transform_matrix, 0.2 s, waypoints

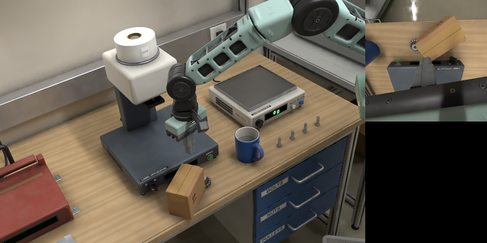R 770 116 183, 0 -1 -100, 55 83 -1, 0. Camera 526 963 950, 23 -76 -60, -97 -21 -10
matrix: -0.832 0.555 -0.001 0.770 0.555 0.832 -0.006 0.116 -0.002 -0.006 -1.000 0.183; gripper: 0.000

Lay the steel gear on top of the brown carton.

matrix: -0.748 0.664 -0.016 0.765 0.664 0.748 0.011 0.101 0.020 -0.002 -1.000 0.171; gripper: 0.013
